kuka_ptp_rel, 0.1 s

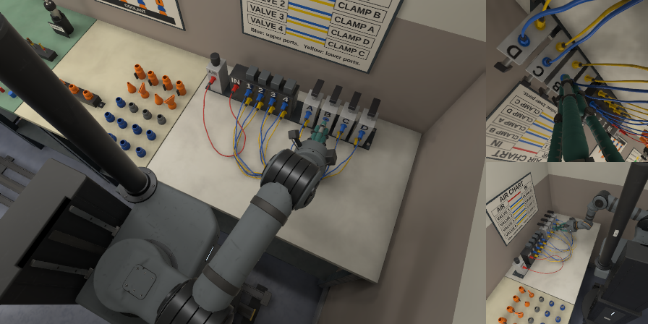R joints 4 -83 74 97 5 -68 111, 272 612 100, -3 91 -40, 1 -40 -92, 15. Torso joints 872. Base. Camera 304 59 979, -22 35 -91, 90 43 -5

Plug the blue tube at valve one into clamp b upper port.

PTP_REL {A1 -0.34, A2 0.36, A3 0.11, A4 -0.41, A5 -0.17, A6 0.34, A7 -0.02}
GRIP(0.0)
